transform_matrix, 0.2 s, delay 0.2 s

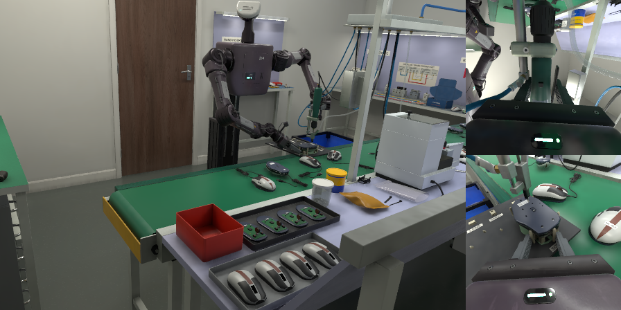R 308 218 28, 54 68 -49, 79 -62 1, 49. L 343 292 272, 48 -88 -1, 88 48 6, 45. Base. Camera 1664 -1310 642, -75 58 -32, 60 80 6
right matrix: 0.296 0.788 0.540 0.308 0.395 -0.616 0.682 0.218 0.870 0.011 -0.494 0.028; gripper: 0.049
left matrix: 0.048 0.877 0.479 0.343 0.032 0.478 -0.878 0.292 -0.998 0.057 -0.005 0.272; gripper: 0.045
base: 0.000 0.000 0.000

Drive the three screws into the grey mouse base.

right matrix: 0.310 0.786 0.535 0.308 0.389 -0.618 0.683 0.218 0.868 -0.004 -0.497 0.027; gripper: 0.040
left matrix: 0.050 0.875 0.481 0.340 0.027 0.480 -0.877 0.324 -0.998 0.057 0.000 0.271; gripper: 0.042
